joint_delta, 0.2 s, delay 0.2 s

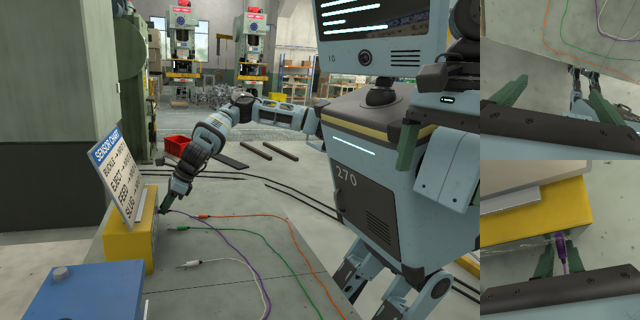R joints 122 37 -121 91 -111 51 -111, 639 -248 921, 49 -4 -87, -7 -100 0, 22. L joints 27 118 35 124 -43 103 -133, 274 335 1240, 0 0 -100, 0 -100 0, 110. Torso joints 450. Base. Camera 649 602 1374, -28 -91 -32, -96 28 5

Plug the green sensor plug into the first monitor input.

R522519504549494520520508
